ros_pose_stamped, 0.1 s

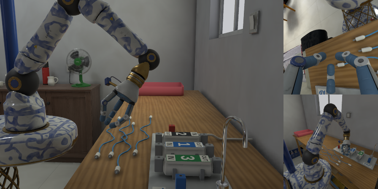R 384 -83 155, -52 -35 -78, 60 49 -63, 23, tips 0 -20 146, 17 10 146, -17 10 146. Base. Camera 548 -875 384, -7 98 -17, 100 7 -1
pose: {position: {x: 0.3840, y: -0.0835, z: 0.1551}, orientation: {x: -0.414, y: -0.846, z: 0.291, w: 0.167}}
gripper: {position: 0.0235}
thumb: {thumb_x: 0.0000, thumb_y: -0.0198, thumb_z: 0.1464}
index: {index_x: 0.0170, index_y: 0.0100, index_z: 0.1465}
middle: {middle_x: -0.0170, middle_y: 0.0101, middle_z: 0.1465}
base: {forward: 0.0000, left: 0.0000, turn_left: 0.000}

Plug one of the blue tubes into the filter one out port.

pose: {position: {x: 0.4259, y: -0.0427, z: 0.1309}, orientation: {x: -0.270, y: -0.880, z: 0.374, w: 0.115}}
index: {index_x: 0.0176, index_y: 0.0099, index_z: 0.1461}
middle: {middle_x: -0.0176, middle_y: 0.0099, middle_z: 0.1461}
base: {forward: 0.0000, left: -0.0001, turn_left: 0.000}
